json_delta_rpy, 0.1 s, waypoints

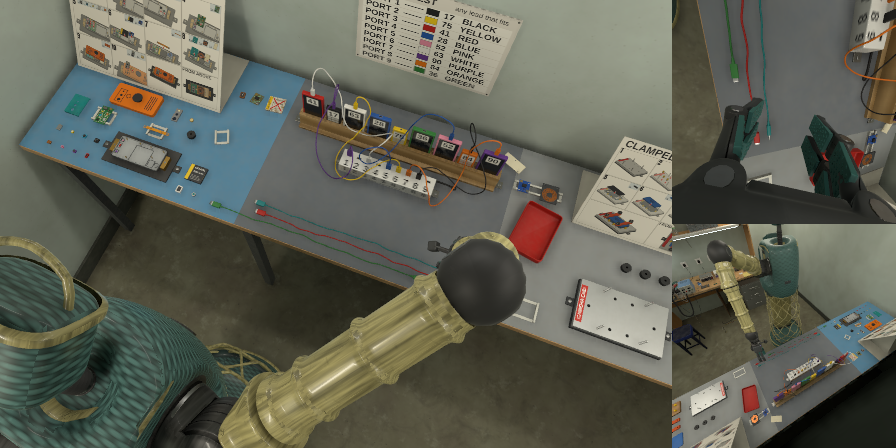R 727 -428 925, 30 7 -95, 94 -15 29, 62. Base. Camera 183 -371 2242, 33 19 -93, 51 -86 0

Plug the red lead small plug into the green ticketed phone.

{"arm": {"position": {"x": -15.7, "y": -41.5, "z": -29.0}, "rotation": {"roll": -4.1, "pitch": 13.1, "yaw": 11.9}}, "base": {"forward": -0.1, "left": 0.0, "turn_left": 0.0}}
